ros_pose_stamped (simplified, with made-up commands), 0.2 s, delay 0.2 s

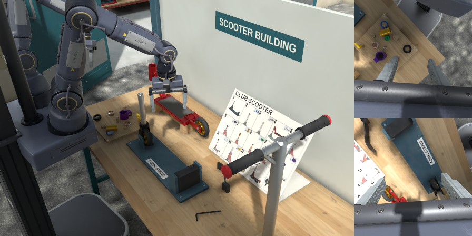R 350 -429 1033, 0 1 -100, -80 60 1, 110. L 337 178 1033, -28 -17 -94, -53 85 0, 58. Base. Camera -387 -1318 1723, 55 63 -54, 73 -68 -5
right_pose: {position: {x: 0.3499, y: -0.4285, z: 1.0331}, orientation: {x: 0.447, y: -0.894, z: -0.003, w: 0.000}}
right_gripper: {position: 0.1100}
left_pose: {position: {x: 0.3372, y: 0.1783, z: 1.0335}, orientation: {x: 0.269, y: -0.949, z: 0.047, w: 0.159}}
left_gripper: {position: 0.0584}
base: {forward: 0.0000, left: 0.0000, turn_left: 0.000}

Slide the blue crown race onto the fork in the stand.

right_pose: {position: {x: 0.3258, y: -0.5059, z: 0.9860}, orientation: {x: 0.584, y: -0.812, z: 0.001, w: -0.001}}
left_pose: {position: {x: 0.3234, y: 0.1061, z: 0.9632}, orientation: {x: 0.346, y: -0.913, z: 0.085, w: 0.199}}
left_gripper: {position: 0.0500}
base: {forward: 0.0001, left: 0.0001, turn_left: 0.000}
